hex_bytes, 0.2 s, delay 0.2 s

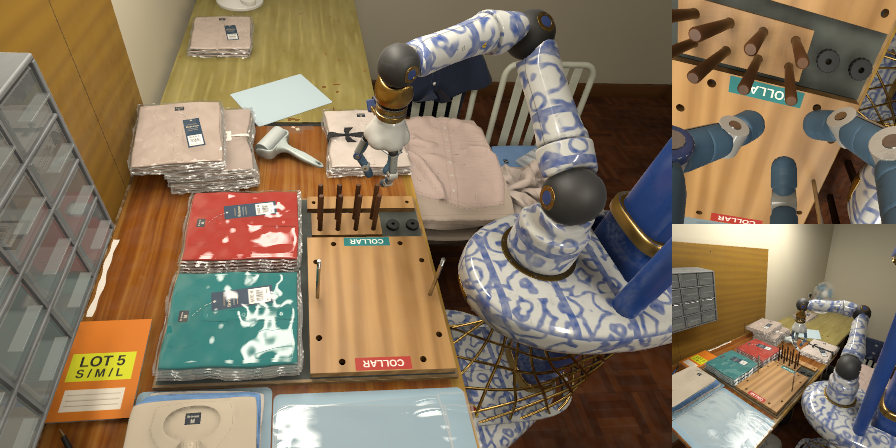R 130 641 725, 0 100 0, 98 0 -21, 29, tips 0 -23 147, 20 11 147, -20 11 147. Base. Camera 856, 4 74 67, 100 -5 0

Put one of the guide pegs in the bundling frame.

7F880C86E8027FE30BCB0800800800800800800800800800800800800
